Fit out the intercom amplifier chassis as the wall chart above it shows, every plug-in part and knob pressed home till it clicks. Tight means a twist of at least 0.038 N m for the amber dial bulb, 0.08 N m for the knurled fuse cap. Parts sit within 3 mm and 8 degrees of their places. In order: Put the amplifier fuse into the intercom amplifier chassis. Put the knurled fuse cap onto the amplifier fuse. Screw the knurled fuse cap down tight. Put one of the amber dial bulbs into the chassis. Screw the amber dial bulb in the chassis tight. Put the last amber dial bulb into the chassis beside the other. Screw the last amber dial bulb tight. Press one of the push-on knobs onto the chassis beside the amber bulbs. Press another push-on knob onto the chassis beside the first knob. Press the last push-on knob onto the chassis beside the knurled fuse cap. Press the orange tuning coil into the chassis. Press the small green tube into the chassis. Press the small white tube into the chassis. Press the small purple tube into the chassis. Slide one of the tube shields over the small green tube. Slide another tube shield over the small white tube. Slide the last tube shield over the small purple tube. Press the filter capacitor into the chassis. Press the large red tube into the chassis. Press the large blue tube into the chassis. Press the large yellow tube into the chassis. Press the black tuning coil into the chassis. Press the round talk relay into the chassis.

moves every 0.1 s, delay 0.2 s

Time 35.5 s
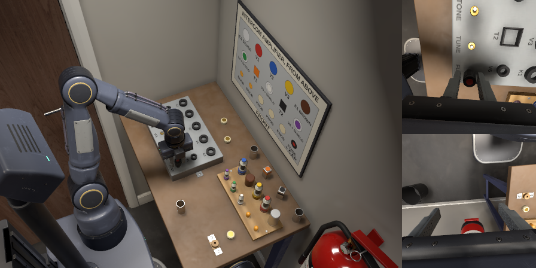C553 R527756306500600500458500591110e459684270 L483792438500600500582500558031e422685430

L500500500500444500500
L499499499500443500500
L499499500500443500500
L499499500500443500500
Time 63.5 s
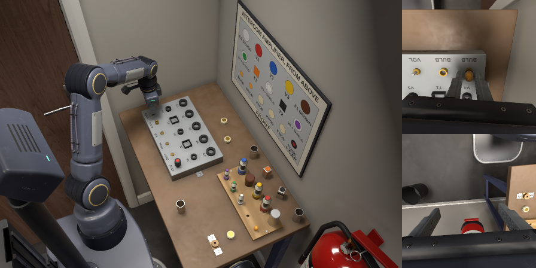C553 R527756307500600500458500591110e459684270 L455792501500600500448500586023e425692442

L499499499500446500500
L499499500500446500500
L499500499500446500500
L499500499500446500500
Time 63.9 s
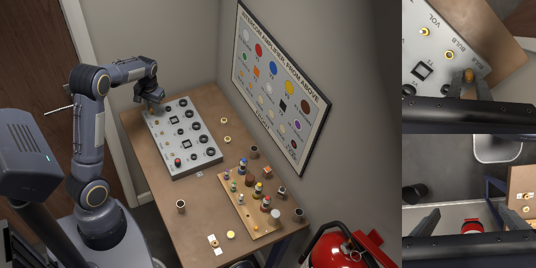C553 R527756307500600500458500591110e459684270 L455792501500600500403500524023e428691441

L499499499500446500500
L500499499501446500500
L499499499501446500500
L499499499500446499500
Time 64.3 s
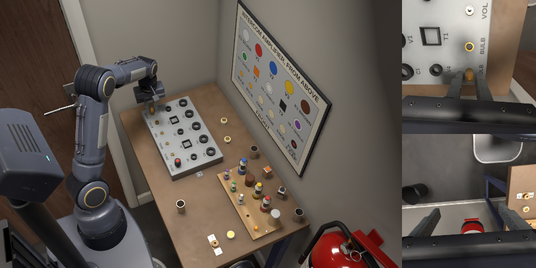C553 R527756307500600500458500591110e459684270 L455792501499600500414500449023e432691439

L499499499500447499500
L499499499500446500500
L499499499500446500500
L499499500500446500500
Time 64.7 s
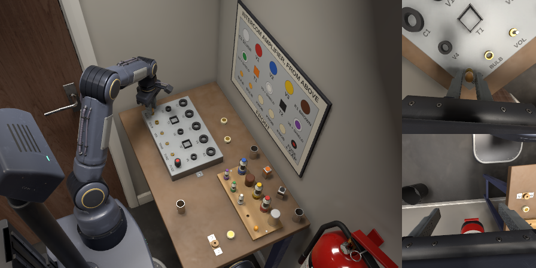C553 R527756307500600500458500591110e459684270 L455792501500600500475500403023e436691438

L499500500500447500500
L500500499500446500500
L500499499500446500500e520504494
L499499499500449500500
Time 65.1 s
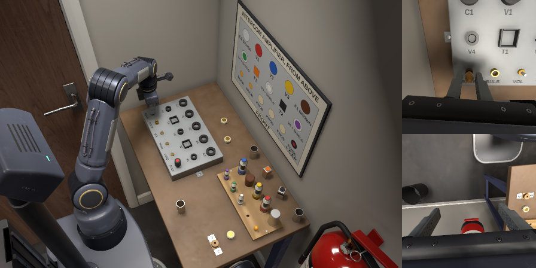C553 R527756307500600500458500591110e459684270 L455792501500600500550500414023e442692436

L499499500500467500500
hold
hold
L499500499500500500492
